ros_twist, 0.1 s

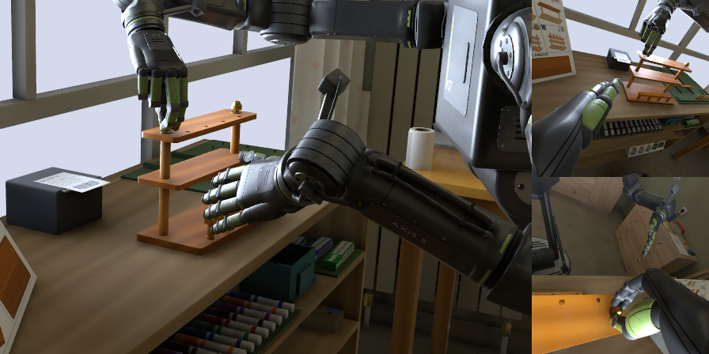R 527 -67 201, -1 -1 -100, -50 87 -1, 10, tips 15 36 124, 24 58 126, 6 63 125, -10 40 61, -21 40 55. L 336 203 158, -34 -75 -57, -93 37 7, 30, tips 56 -104 74, 27 -144 97, 4 -154 102, -18 -145 98, -40 -123 85. Base. Camera 372 1247 469, 0 -97 -26, -100 -1 6

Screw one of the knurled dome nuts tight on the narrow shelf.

right_twist: {linear: {x: 0.002, y: 0.008, z: -0.002}, angular: {x: 0.00, y: 0.01, z: -0.78}}
right_gripper: {position: 0.000}
right_thumb: {thumb_x: 0.000, thumb_y: 0.000, thumb_z: 0.000}
right_index: {index_x: 0.000, index_y: 0.000, index_z: 0.000}
right_middle: {middle_x: 0.000, middle_y: 0.000, middle_z: 0.000}
right_ring: {ring_x: 0.000, ring_y: 0.000, ring_z: 0.000}
right_little: {little_x: 0.000, little_y: 0.000, little_z: 0.000}
left_twist: {linear: {x: 0.000, y: 0.000, z: 0.000}, angular: {x: 0.00, y: 0.00, z: 0.00}}
left_gripper: {position: 0.030}
left_thumb: {thumb_x: 0.000, thumb_y: 0.000, thumb_z: 0.000}
left_index: {index_x: 0.000, index_y: 0.000, index_z: 0.000}
left_middle: {middle_x: 0.000, middle_y: 0.000, middle_z: 0.000}
left_ring: {ring_x: 0.000, ring_y: 0.000, ring_z: 0.000}
left_little: {little_x: 0.000, little_y: 0.000, little_z: 0.000}
cmd_vel: {linear: {x: 0.000, y: 0.000}, angular: {z: 0.00}}
